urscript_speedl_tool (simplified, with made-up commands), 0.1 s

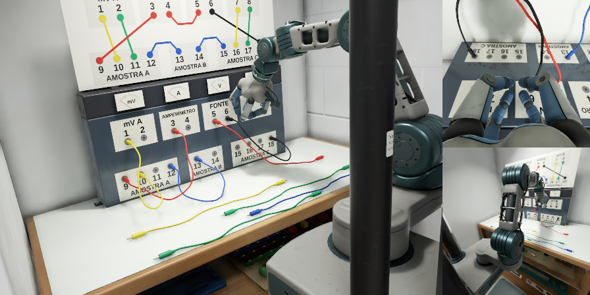R 54 237 1194, -34 77 55, -89 -45 8, 21, tips 0 -19 158, 20 0 158, 0 21 158, -22 0 158. Base. Camera 441, -3 28 96, 99 10 0

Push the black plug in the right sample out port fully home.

speedl(in_tool([-0.109, -0.201, 0.002, -0.21, -0.22, 0.01]), a=5)
rq_move(221)
set_thumb([0.000, 0.000, 0.000])
set_index([0.000, 0.000, 0.000])
set_middle([0.000, 0.000, 0.000])
set_ring([0.000, 0.000, 0.000])
set_base([0.000, 0.000, 0.00])
